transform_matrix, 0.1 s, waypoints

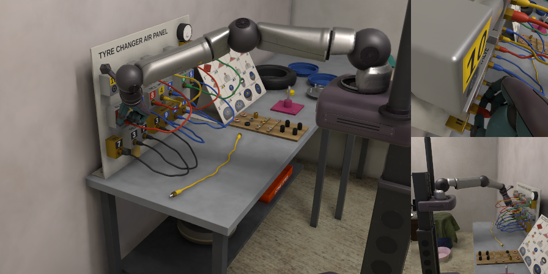R 709 279 990, 41 16 -90, 1 -99 -17, 1, tips 17 36 105, 18 59 106, 6 44 63, -10 42 56, -22 41 52. Base. Camera -172 1310 1616, 44 -78 -45, -87 -50 1
matrix: 0.910 0.011 0.414 0.709 -0.061 -0.985 0.161 0.279 0.409 -0.172 -0.896 0.990; gripper: 0.001; thumb: 0.017 0.036 0.105; index: 0.018 0.059 0.106; middle: 0.006 0.044 0.063; ring: -0.010 0.042 0.056; little: -0.022 0.041 0.052
base: 0.000 0.000 0.000

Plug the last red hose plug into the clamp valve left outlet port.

matrix: 0.909 0.021 0.415 0.707 -0.053 -0.985 0.166 0.278 0.413 -0.173 -0.894 0.989; gripper: 0.000; thumb: 0.019 0.048 0.098; index: 0.021 0.045 0.099; little: -0.021 0.041 0.052
base: 0.001 0.000 -0.001
